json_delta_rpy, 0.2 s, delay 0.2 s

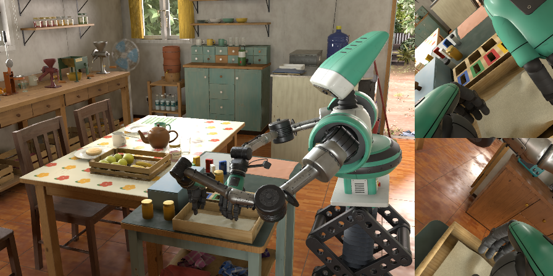R 380 258 876, 1 0 -100, -3 100 0, 32, tips 15 23 124, 21 71 125, 4 71 125, -12 71 122, -28 73 109. L 527 263 876, 0 0 -100, -2 100 0, 35, tips 15 -22 124, 21 -72 126, 4 -72 125, -12 -72 122, -28 -74 109. Base. Camera -79 1591 1594, 37 -88 -29, -92 -38 -2

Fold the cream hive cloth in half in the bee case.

{"right": {"position": {"x": 1.1, "y": -15.9, "z": 18.9}, "grip": 0.52, "thumb": {"thumb_x": -0.1, "thumb_y": -6.5, "thumb_z": 0.0}, "index": {"index_x": 0.0, "index_y": 6.2, "index_z": 0.0}, "middle": {"middle_x": 0.0, "middle_y": 7.2, "middle_z": 0.1}, "ring": {"ring_x": 0.0, "ring_y": 6.2, "ring_z": 0.0}, "little": {"little_x": 0.0, "little_y": 6.7, "little_z": 0.0}}, "left": {"position": {"x": -0.9, "y": -16.1, "z": 18.9}, "grip": 0.52, "thumb": {"thumb_x": -0.1, "thumb_y": 6.2, "thumb_z": 0.0}, "index": {"index_x": 0.0, "index_y": -6.5, "index_z": 0.0}, "middle": {"middle_x": 0.0, "middle_y": -6.4, "middle_z": 0.1}, "ring": {"ring_x": 0.0, "ring_y": -5.6, "ring_z": 0.0}, "little": {"little_x": 0.5, "little_y": -6.5, "little_z": 0.1}}}
